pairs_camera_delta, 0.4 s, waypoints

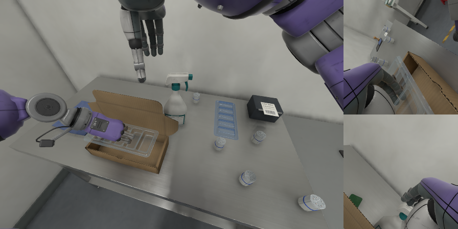R -56 -114 275, 0 68 73, 0 -73 68, 96, tips 15 -12 123, 21 106 124, 4 106 125, -13 107 122. L -179 82 466, 12 31 94, -96 -20 19, 48, tips 15 -8 124, 23 -71 125, 6 -71 125, -10 -43 55. Base. Head 0 47. Camera 498, 0 -68 -73

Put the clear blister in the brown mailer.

R: position x=+0 y=+0 z=+0 | L: position x=+11 y=+17 z=+14 rotation rx=+0.5 ry=+0.0 rz=+0.0 grip=-14 thumb thumb_x=+0 thumb_y=-12 thumb_z=-1 index index_x=-1 index_y=+6 index_z=-1 middle middle_x=+0 middle_y=+6 middle_z=-2 ring ring_x=+0 ring_y=+1 ring_z=+1
